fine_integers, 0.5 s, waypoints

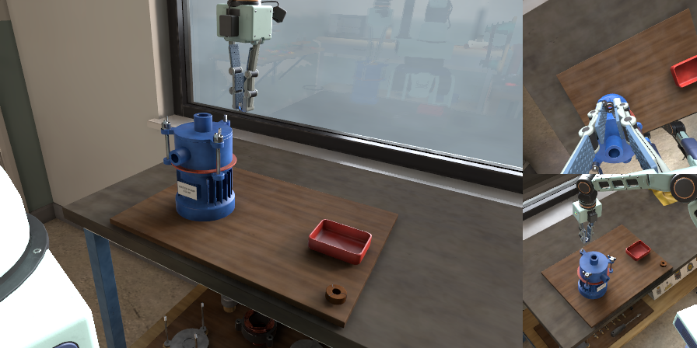R 564 297 236, 1 1 -100, 9 -100 -1, 16. Base. Camera 58 -273 423, 64 64 -42, 72 -69 4
56381,29737,23593,-31323,-1388,-163,1560,0,0,0

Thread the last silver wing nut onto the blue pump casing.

53818,32578,25834,-29532,-10754,-135,804,5,4,0
